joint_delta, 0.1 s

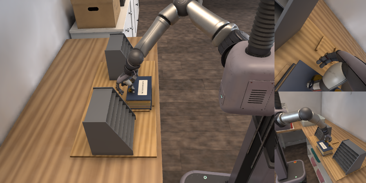R joints 121 44 30 103 78 38 -111, 512 -204 850, -23 2 -97, 97 -10 -23, 45, tips 12 8 105, 20 66 106, 5 66 105, -9 34 55. Torso joints 760. Base. Camera 291 634 1561, 15 -76 -64, -99 -15 -6

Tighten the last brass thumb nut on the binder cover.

R478487514442550490442495t501506500i500500500m500500500r500500500 B500500500
